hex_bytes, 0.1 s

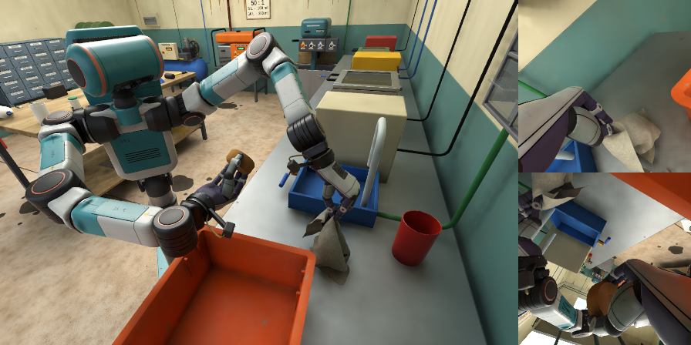R -54 312 497, 47 -57 67, 9 79 60, 60, tips 15 11 122, 21 86 123, 3 87 123, -13 82 120, -28 82 106. L 177 443 450, -3 100 -4, -85 0 52, 0, tips 16 -41 123, 22 -53 121, 4 -47 123, -12 -47 120, -28 -49 106. Camera 596, -3 56 83, 100 4 0

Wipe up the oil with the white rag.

8008018018008008008388008008008008008008008008008008008008008008007E980191D800800800FEB800800800800800800800800800800800800800800800
